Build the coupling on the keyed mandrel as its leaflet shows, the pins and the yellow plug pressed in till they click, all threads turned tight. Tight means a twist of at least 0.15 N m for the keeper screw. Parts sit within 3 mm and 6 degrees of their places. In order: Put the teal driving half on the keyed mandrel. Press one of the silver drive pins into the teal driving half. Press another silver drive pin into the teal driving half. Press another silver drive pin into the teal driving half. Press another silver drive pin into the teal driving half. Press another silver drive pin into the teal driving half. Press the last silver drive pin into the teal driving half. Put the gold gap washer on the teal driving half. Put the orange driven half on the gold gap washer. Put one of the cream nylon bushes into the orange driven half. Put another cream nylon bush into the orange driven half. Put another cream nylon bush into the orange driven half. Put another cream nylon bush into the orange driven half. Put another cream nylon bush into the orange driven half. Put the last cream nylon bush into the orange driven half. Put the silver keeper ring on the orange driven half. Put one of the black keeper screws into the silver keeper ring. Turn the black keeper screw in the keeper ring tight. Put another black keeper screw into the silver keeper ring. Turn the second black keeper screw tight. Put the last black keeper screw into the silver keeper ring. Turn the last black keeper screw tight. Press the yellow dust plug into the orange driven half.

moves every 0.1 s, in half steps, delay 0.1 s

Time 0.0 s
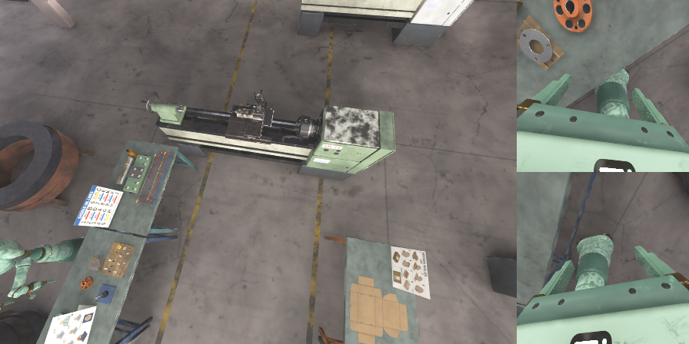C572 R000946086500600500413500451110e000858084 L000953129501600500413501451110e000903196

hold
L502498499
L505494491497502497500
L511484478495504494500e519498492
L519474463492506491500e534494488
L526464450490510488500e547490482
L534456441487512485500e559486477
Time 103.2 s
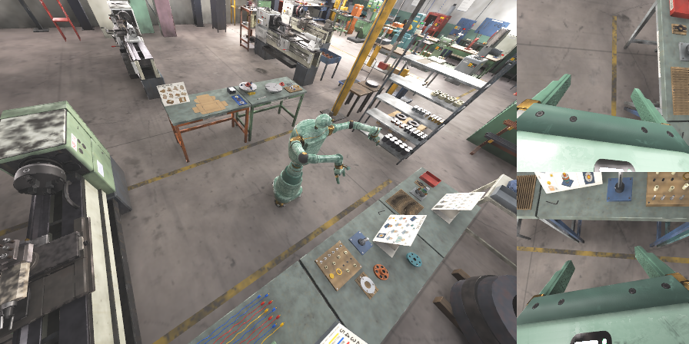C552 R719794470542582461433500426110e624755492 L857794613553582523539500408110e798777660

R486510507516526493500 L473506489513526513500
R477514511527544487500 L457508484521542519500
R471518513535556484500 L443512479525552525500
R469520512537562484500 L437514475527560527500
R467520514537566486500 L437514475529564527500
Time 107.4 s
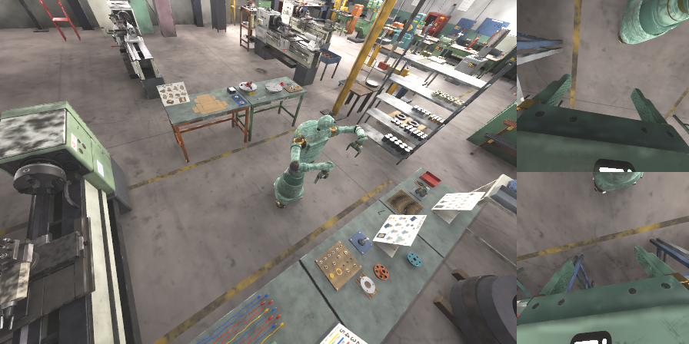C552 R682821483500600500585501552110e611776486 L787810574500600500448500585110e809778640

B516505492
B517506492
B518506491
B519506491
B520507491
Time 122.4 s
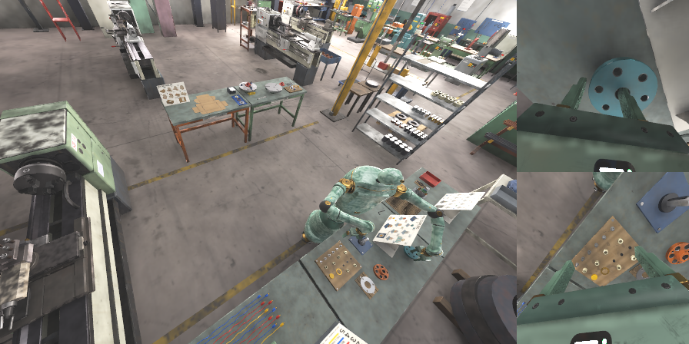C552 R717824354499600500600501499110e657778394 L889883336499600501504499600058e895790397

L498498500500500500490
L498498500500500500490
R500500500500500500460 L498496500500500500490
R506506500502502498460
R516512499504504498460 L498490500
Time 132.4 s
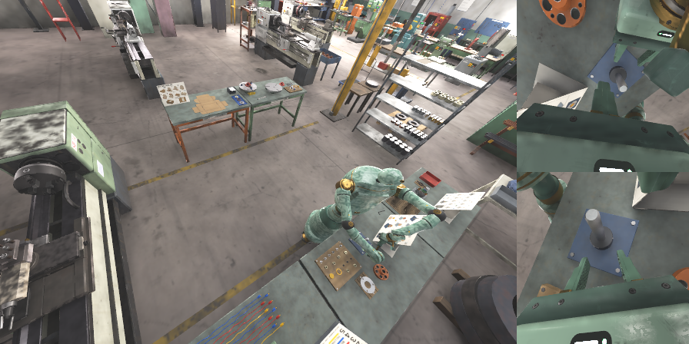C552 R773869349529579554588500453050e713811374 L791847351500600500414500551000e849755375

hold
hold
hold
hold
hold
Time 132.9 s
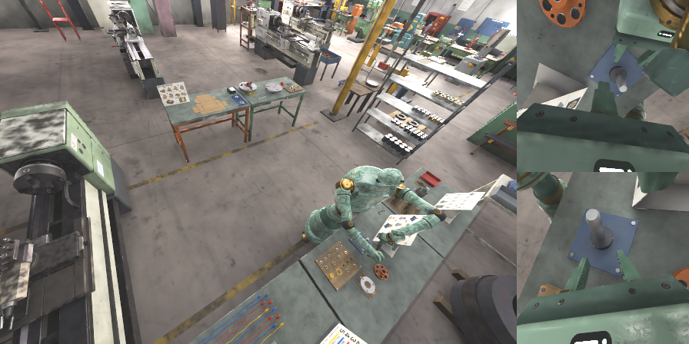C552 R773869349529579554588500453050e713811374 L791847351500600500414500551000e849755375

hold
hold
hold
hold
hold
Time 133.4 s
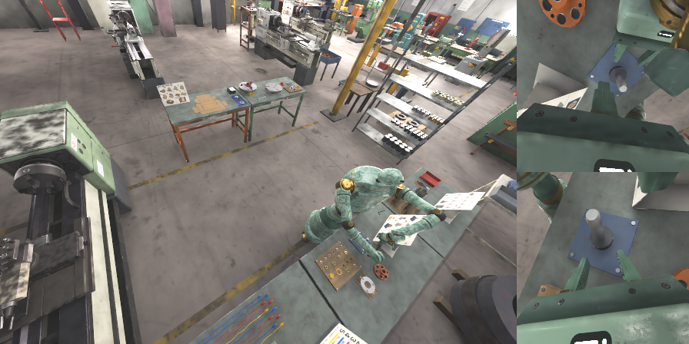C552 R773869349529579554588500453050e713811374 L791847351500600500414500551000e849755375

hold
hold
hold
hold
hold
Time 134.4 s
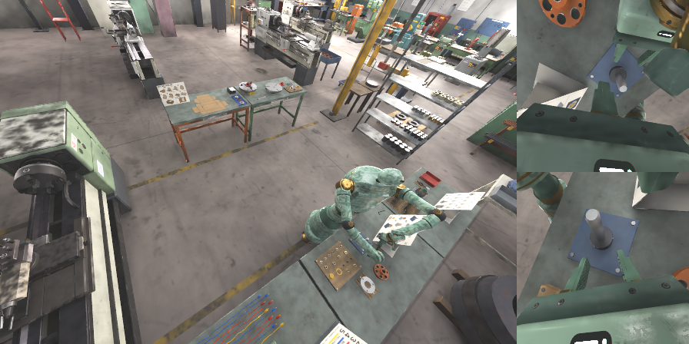C552 R773869349529579554588500453050e713811374 L791847351500600500414500551000e849755375

hold
hold
hold
hold
hold
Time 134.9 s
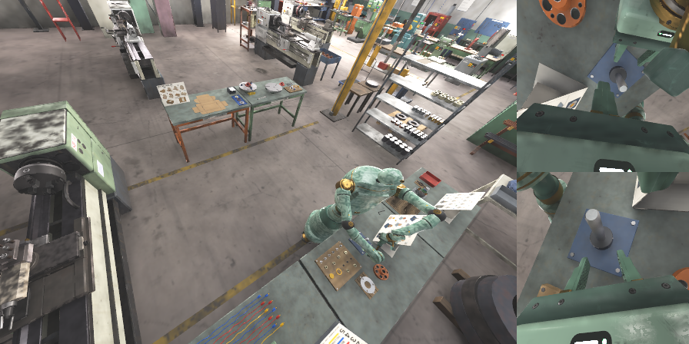C552 R773869349529579554588500453050e713811374 L791847351500600500414500551000e849755375

hold
hold
hold
hold
R500498500500500500540 L502496502500500500540
R498488498500500500540 L508478500500500500540
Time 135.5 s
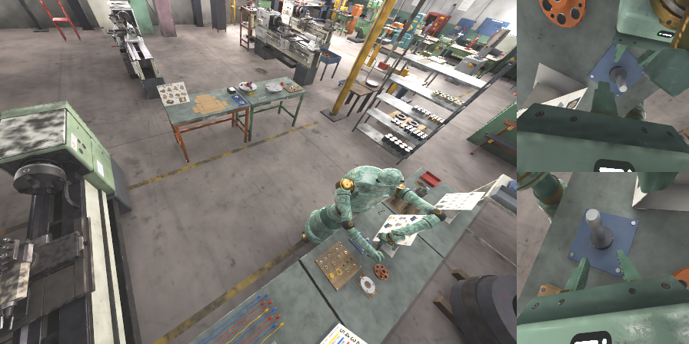C552 R773869349529579554588500453050e713811374 L791847351500600500414500551000e849755375

R496474494500500500540 L514454497500500500540
R493458490500500500530 L522428495500500500540
R489448485498500500500 L530410494500500500540
R477442489494496500500 L536398492500500500535e546468532
R462442496488494501500 L540400492500502498500e546474532
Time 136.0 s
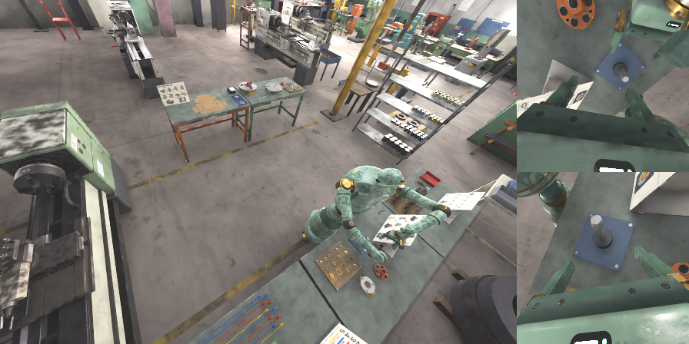C552 R770857346529580553589499454110e709805372 L798827349499600500414500551110e858747382

R442444505480490503500 L552418493
R425446512474484503500 L566438493500504498500
R417446518472480505500 L586466492500506498500
R415444518470480506500 L605488491502506500500
R415444516470480508500 L613500492502506500500
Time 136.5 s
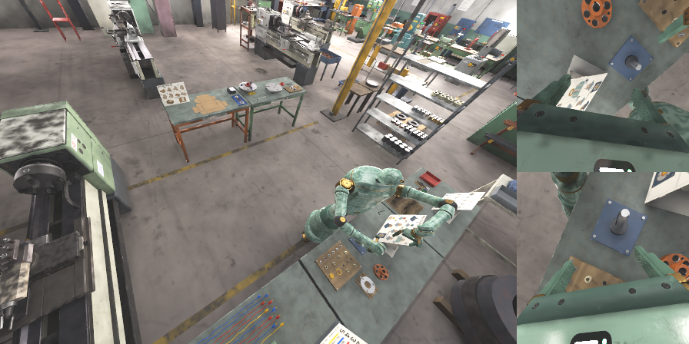C552 R753844348521591537594493466110e690797374 L815813347500600499416500555110e869744389

R413444518472478509500 L615502492500508498500
R411444517472478509500 L612502494500508498500
R413444518471478511500 L612502494500508498500
R415444518473478513500 L613502492500508498500
R419448516475478513500 L615502492500508498500e550540539
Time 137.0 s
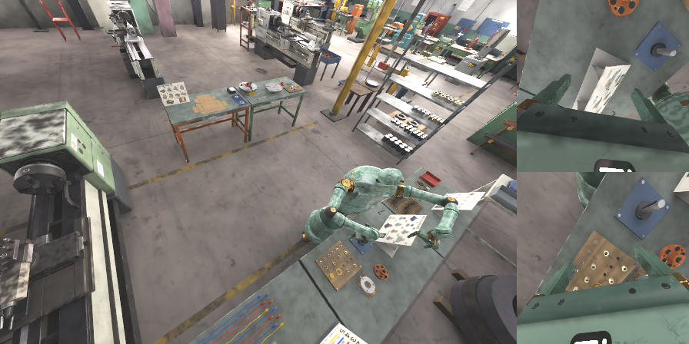C552 R730829353508599513599494486110e668784384 L845814345499600500420500561110e889753400

R433458513481482511500 L615502492500508498500e544542536
R454468508488488509500 L613504492500508498500e536536534
R474484503494494506500 L615504492500508498500e529528529
R492494502 L615502492500506498500
L615502492500506498500
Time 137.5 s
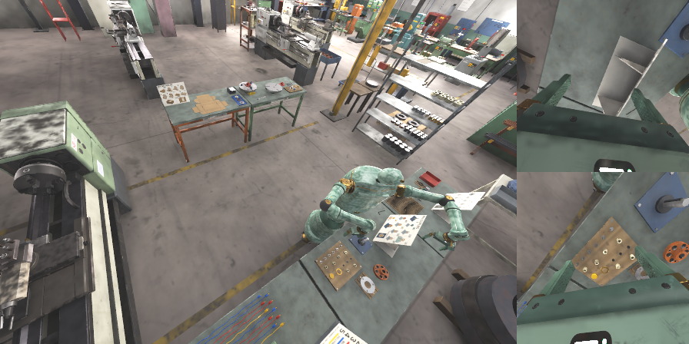C552 R717821355500600500600500498110e657775394 L875814343499600500425500567110e900762410

L615502492500508498500
L613502492500508498500
L613502492500508498500
L611502492498508498500
L605502491498506498500
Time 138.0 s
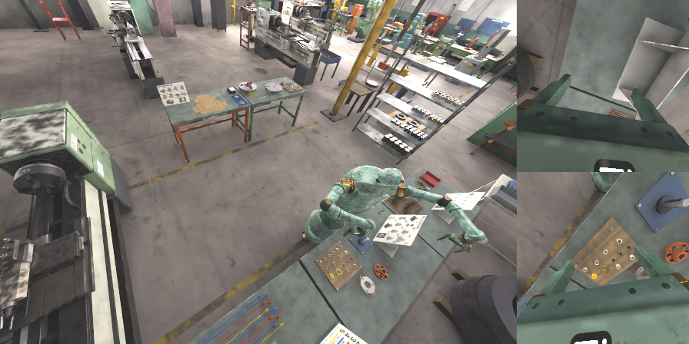C552 R717821355500600500600500498110e657775394 L906815341499600500430499572110e903768413

L586502494500506498500
L560502495
L532500498
hold
hold
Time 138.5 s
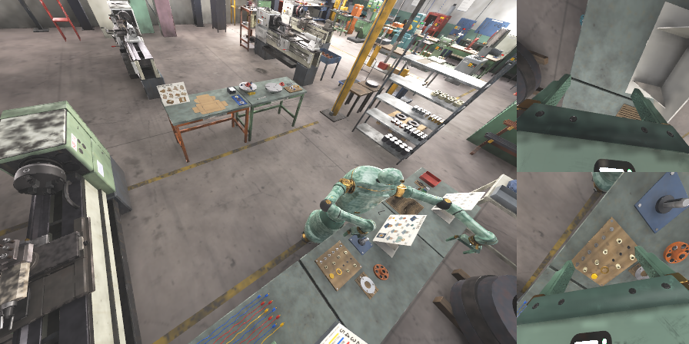C552 R717821355500600500600500498110e657775394 L922815340499600500433499574110e901769408

hold
L504500500500484498500
L506500500500466496500
L508500502500446494500e498490502
L510498503500430492500e496490500
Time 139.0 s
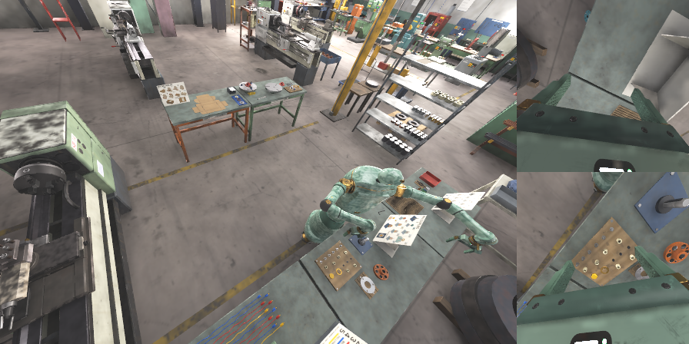C552 R717821355500600500600500498110e657775394 L923816340502600500421501562110e901769408

L512498503498422492500e498494498
L512498503498420492500e498500498
L514500505496420492500e500500498
L514500503494420492500
L512498503494420492500
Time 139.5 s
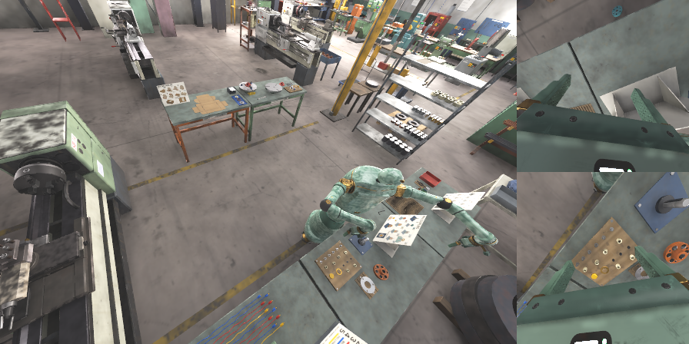C552 R717821355500600500600500498110e657775394 L927816341509600502401509493110e900768408

L512498503495420490500e498504498
L512500505493420490500
L514500505491418490500
L514498503489420489500
L512498503489420489500e498500498
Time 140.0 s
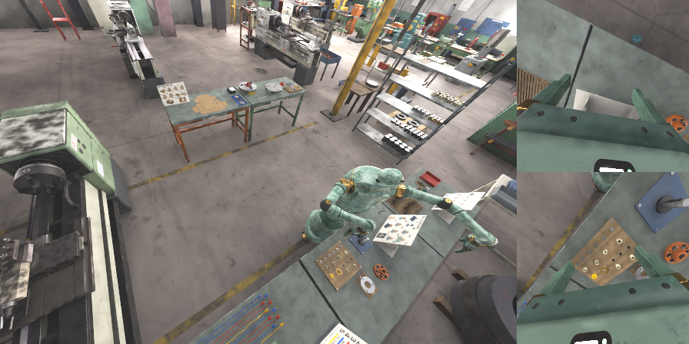C552 R717821355500600500600500498110e657775394 L930816341516599505434514426110e900768408

L512498505489420489500e498500500
L514500505487420489500
L512500503485422487500e502504500
L512498503485428487500e502504500
L510498505488442491500e500502500
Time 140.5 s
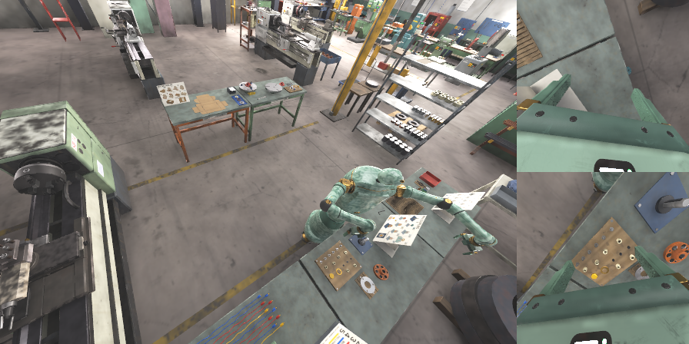C552 R717821355500600500600500498110e657775394 L933816342523597507503506400110e900768407

L506498502490458493500e500500500
L502500500494478496500
hold
hold
L499500484492500500500
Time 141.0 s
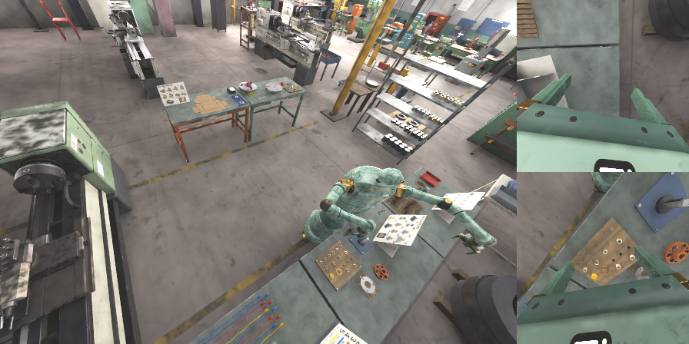C552 R717821355500600500600500498110e657775394 L935816342525597507529500404110e900768407

L498502464484500497500
L495504440476500495500
L492506423470502492500
L490506413464502492500
L490504411462502492500
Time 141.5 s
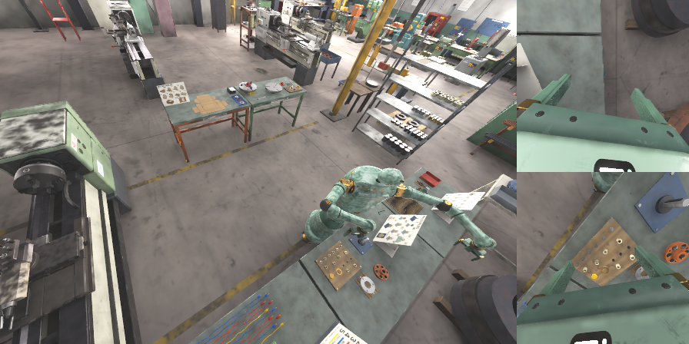C552 R717821355500600500600500498110e657775394 L934817328529595489528480406110e898769404

L491504409462502492500
L491504409462502492500e485510475
L491504409462502492500e481506477
L490502411462502492500e481514473
L490502411462502492500e478518469
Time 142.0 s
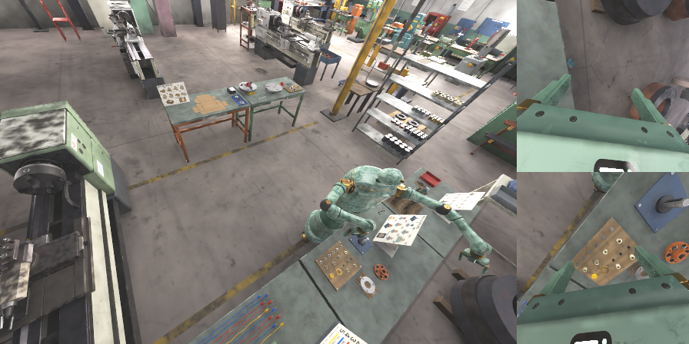C552 R717821355500600500600500498110e657775394 L932818304535584458525449418110e894771397

L492502417464502492500e474522467
L493498434470502494500
L494498454478502497500
L497500474488500497500
hold
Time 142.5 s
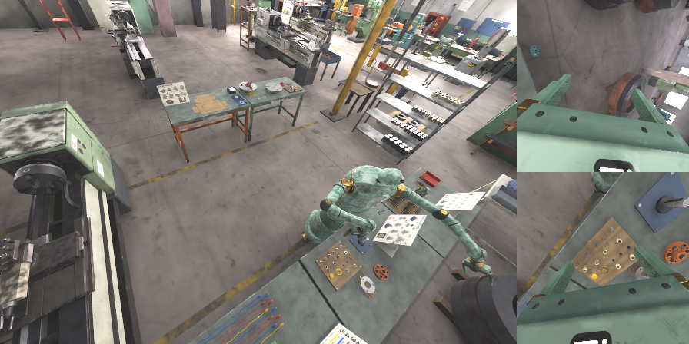C552 R717821355500600500600500498110e657775394 L930819286538569439521429433110e887777389

hold
hold
L500498502
R496498502500498500500 L498498504500502500500
R484496505500488504500 L491496518506504498500
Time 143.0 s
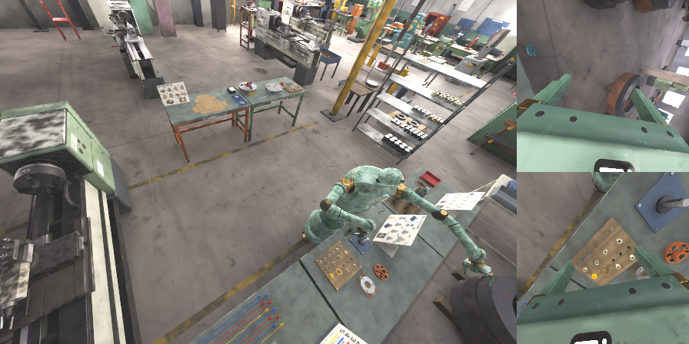C552 R717821355500600500600500499110e657775394 L930819286539568438521428434110e886777388

R469492510500474508500 L482492539514506499500
R453486516501460510500 L467486562522510499500
R439482521503448514500 L458484580530514500500
R429480522505442516500 L453484590534516500500
R427480522507440518500 L451484592534518500500e531474552
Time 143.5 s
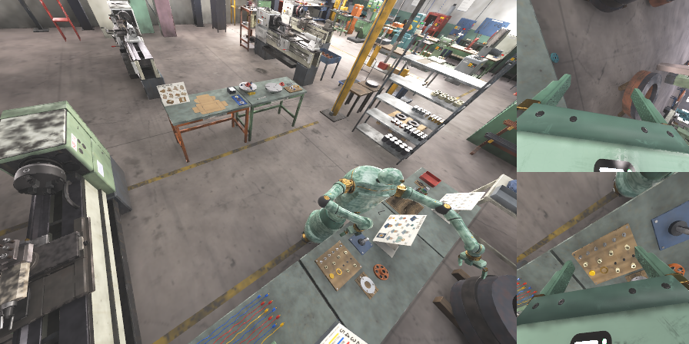C552 R704817359490599500592510538110e652770402 L921816303534580450512444418110e897771402

R429480520509440518500 L451484592534518502500
R429478520511440519500 L451486592536518504500
R427478522513440519500 L451484594536520504500
R427478522517442519500 L449482594534520504500
R427478524519442519500 L449482594534520506500
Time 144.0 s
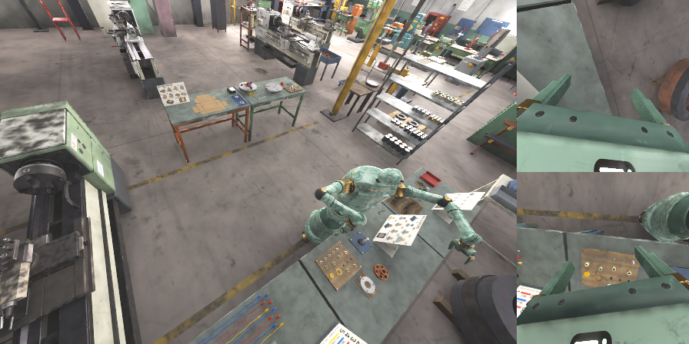C552 R686812364475597500560515578110e647765411 L909812324526591469499468405110e902767412

R427478522519442517500 L451484592534520508500
R429480522521444517500 L451484592534522508500
R433480521521448517500 L453482588532520508500
R445482517517458515500 L462484570526516507500
R461486512513470511500 L473490551520512507500
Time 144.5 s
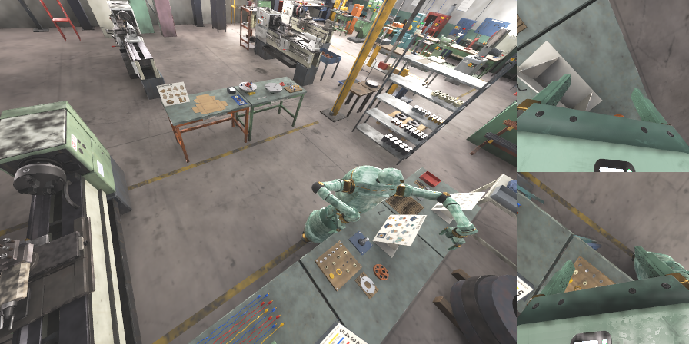C552 R668807370462592500511505599110e643761424 L896808348517598490481494402110e906767421

R480492505508484506500 L485496527
hold
hold
hold
R500500502 L500498502
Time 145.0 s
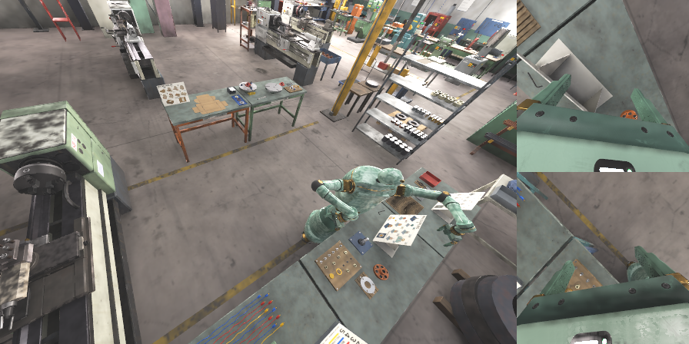C552 R664806371458591500501500600110e642760427 L893807352514599496478499402110e906766422

B498499501
B494496504
B491493507
B487491509
B483488511
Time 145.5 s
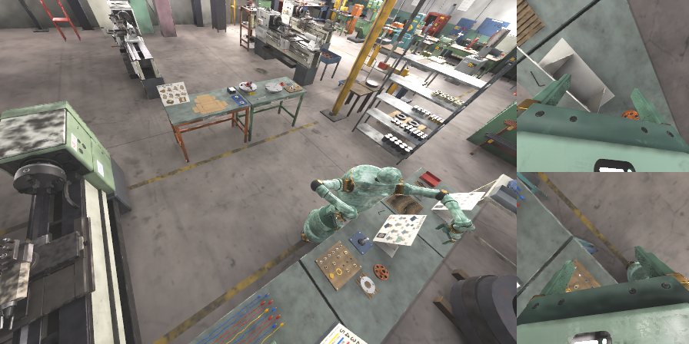C552 R663806372458591499499500600110e640760428 L893807358514599497480499402110e904766429

B479485514
B475482517
B472480519
B469478520
B466476522
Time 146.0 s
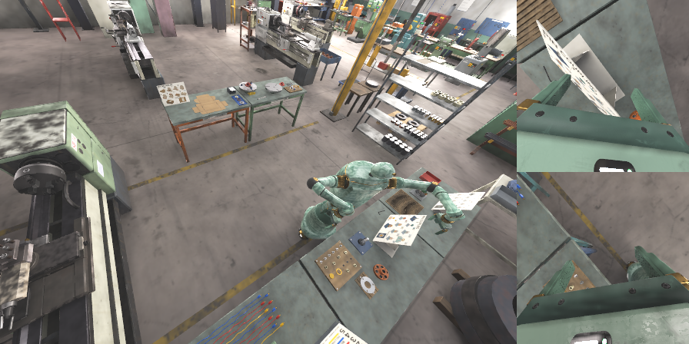C552 R660806378458591497494500600110e634760432 L889807377514599497485499401110e898766445

B464473525
B461471526
B459470527
B457469529
B456468530
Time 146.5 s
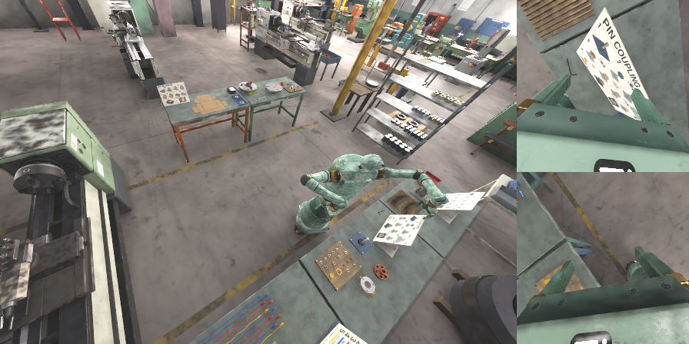C552 R652806389459591493483500599110e620760441 L880807413514599499496499400110e881766484

B455467530
B454466531
B454466532
B453466532
B453466531
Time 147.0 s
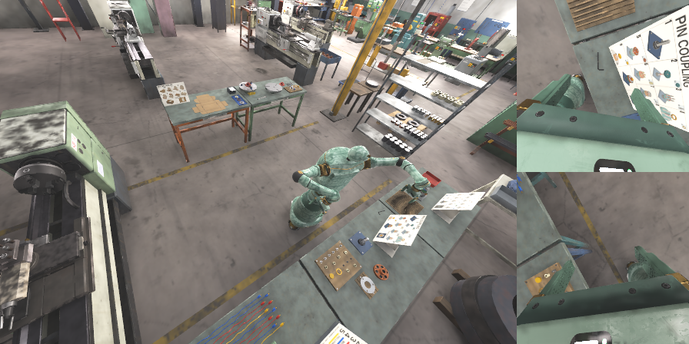C552 R642806400460591488471500596110e604760447 L866807451514599500508499400110e858766521

B454466531
B455467530
B456468529
B458469529
B460470528
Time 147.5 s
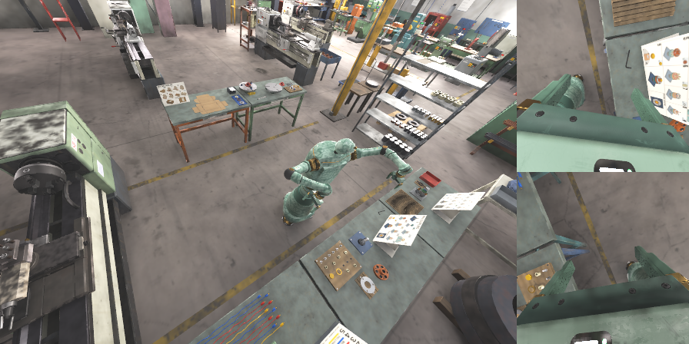C552 R631806409462591483461500592110e589760452 L848807485514599502519499402110e833766554

B462472526
B464474524
B467476522
B470478520
B473481518
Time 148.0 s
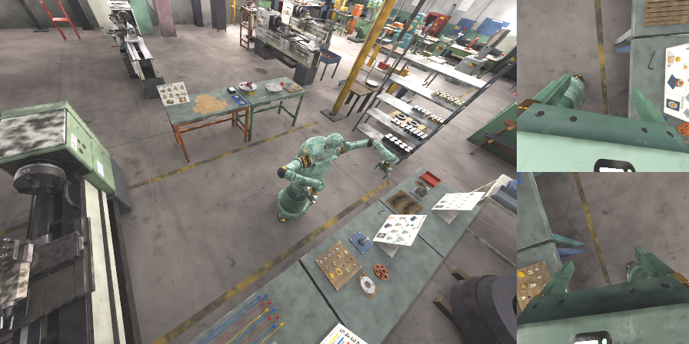C552 R623806415463591480453500589110e578760454 L833807508514599503527499404110e814766574

B476483516
B480486513
B483489511
B487491508
B492494506
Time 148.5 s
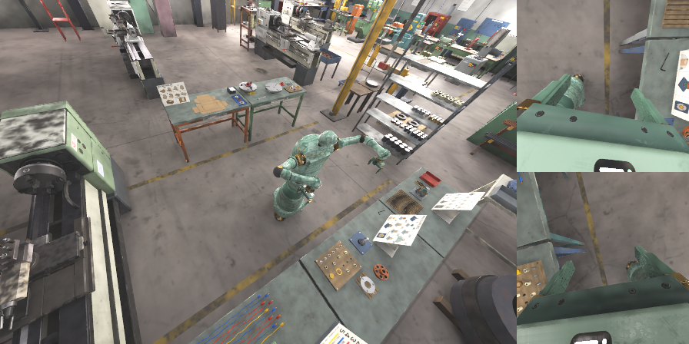C552 R618806419464591478449500586110e570760455 L823807522514599504532499405110e799766588

B496497503
R502500498500500502500
hold
hold
hold
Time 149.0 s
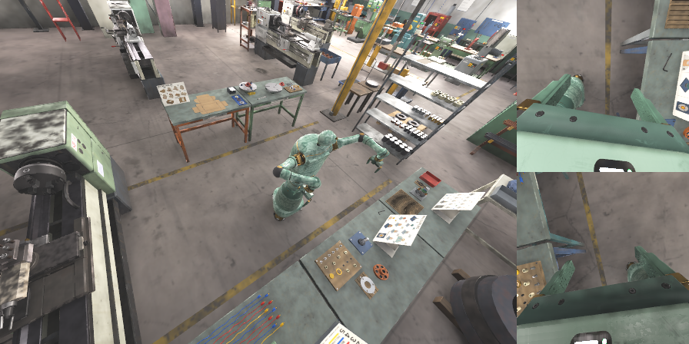C552 R617806419464591478448500586110e569760455 L821807524514599504532499405110e796766590

hold
hold
hold
R500496500 L500498500
R498490502e500490502 L498490502e500494500
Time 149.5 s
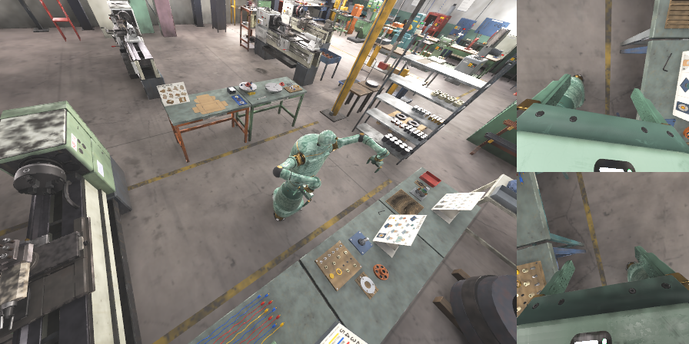C552 R617806419464591478448500586110e569760455 L821807524514599504532499405110e796766590

R498482502e500480504 L498480502e500486502
R500472502e500468504 L500472502e498476500
R500464502e502462504 L500464502e498468500
R500456502e502456504 L500456500e498462500
R500450500e502452506 L498450500e498458498
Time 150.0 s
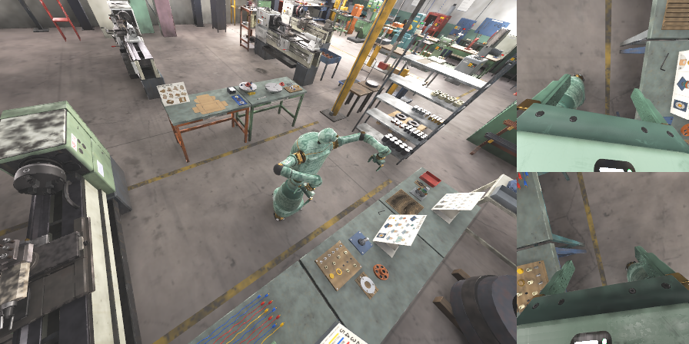C552 R617799419464591478448500586110e569754456 L821800524514599504532499405110e796761590

R498458500e500456504 L498458500e498462500
R498458502e500456504 L500458502e498460502
R500458500e500454504 L500458502e498456502
R500458500e502454504 L500458500e498456500
R500458502e502456504 L500458500e498460500
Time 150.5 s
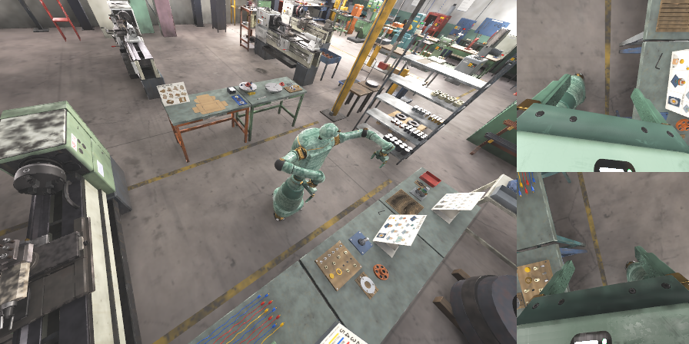C552 R617787419464591478448500586110e569741457 L821788524514599504532499405110e795750590

R500460500e500458504 L500460500e498462500
R500462500e500460502 L500462500e498462500
R500464500e500460502 L500462500e498462502
R500462500e500460502 L500462500e498462502
R500462502e500460502 L500462500e500462500
